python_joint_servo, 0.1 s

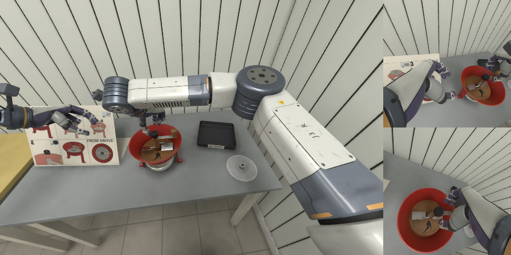R joints 101 -2 -94 83 67 -100 109, 554 91 1034, 0 0 -100, 89 -45 0, 49, tips 15 15 124, 24 79 126, 6 79 125, -10 40 66, -22 39 60. L joints 50 77 -38 107 101 -54 36, 541 301 1074, -1 -65 -76, -100 1 0, 45, tips 15 -17 124, 24 -77 126, 6 -77 125, -10 -40 66, -21 -39 59. Torso joints 678. Base. Camera 132 -10 1397, 74 -9 -67, -13 -99 0
right.servo_j([1.761, -0.039, -1.642, 1.446, 1.162, -1.746, 1.901])
right.gripper.move(0.049)
right.move_thumb(0.015, 0.015, 0.124)
right.move_index(0.024, 0.079, 0.126)
right.move_middle(0.006, 0.079, 0.125)
right.move_ring(-0.010, 0.040, 0.066)
right.move_little(-0.022, 0.039, 0.060)
left.servo_j([0.876, 1.341, -0.663, 1.860, 1.763, -0.949, 0.623])
left.gripper.move(0.045)
left.move_thumb(0.015, -0.017, 0.124)
left.move_index(0.024, -0.077, 0.126)
left.move_middle(0.006, -0.077, 0.125)
left.move_ring(-0.010, -0.040, 0.066)
left.move_little(-0.021, -0.039, 0.059)
torso.move(0.678)
base.move(0.000, 0.000, 0.000)

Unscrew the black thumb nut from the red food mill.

right.servo_j([1.725, -0.043, -1.666, 1.438, 1.131, -1.721, 1.912])
right.gripper.move(0.050)
right.move_middle(0.006, 0.080, 0.125)
right.move_ring(-0.009, 0.040, 0.066)
right.move_little(-0.021, 0.039, 0.060)
left.move_middle(0.007, -0.078, 0.125)
